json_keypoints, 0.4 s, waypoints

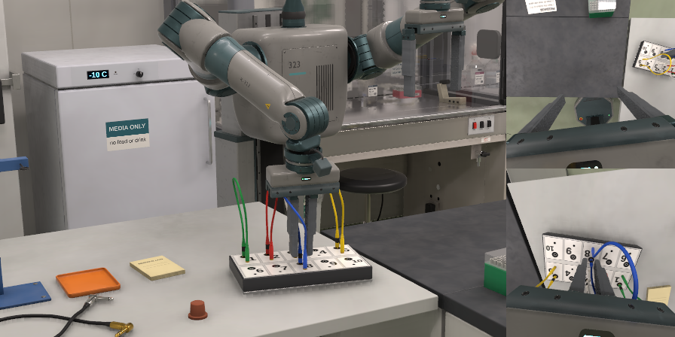R 653 -438 63, -12 5 -99, -38 -93 0, 18. L 601 -41 328, 0 0 -100, 0 -100 0, 128. Camera 1875 -1363 575, -81 54 -22, 56 83 -2
{"right": {"points": [667.4, -444.5, 182.1, 659.6, -420.5, 63.3, 645.5, -455.2, 63.1]}, "left": {"points": [601.6, -41.1, 448.2, 601.4, -114.9, 328.0, 601.3, 33.1, 328.3]}}

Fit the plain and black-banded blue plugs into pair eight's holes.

{"right": {"points": [671.8, -444.1, 205.1, 664.0, -420.2, 86.3, 649.8, -454.9, 86.2]}, "left": {"points": [601.4, -41.2, 448.2, 601.3, -115.0, 328.1, 601.2, 33.0, 328.3]}}
